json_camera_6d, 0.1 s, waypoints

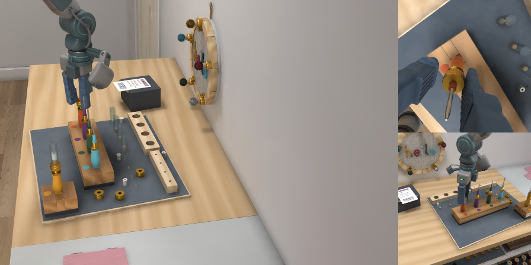R -338 -83 1482, -4 86 50, 87 28 -40, 33. Base. Camera 822, 4 -86 -51
{"arm": {"position": [-0.338, -0.083, 1.482], "rotation": [0.489, -0.422, 0.763, 0.871, 0.279, -0.404], "gripper": 0.033}, "base": [0.000, 0.000, 0.000]}

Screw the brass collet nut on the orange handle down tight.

{"arm": {"position": [-0.333, -0.086, 1.487], "rotation": [0.041, -0.499, 0.865, 0.998, 0.058, -0.013], "gripper": 0.033}, "base": [0.000, 0.000, 0.000]}
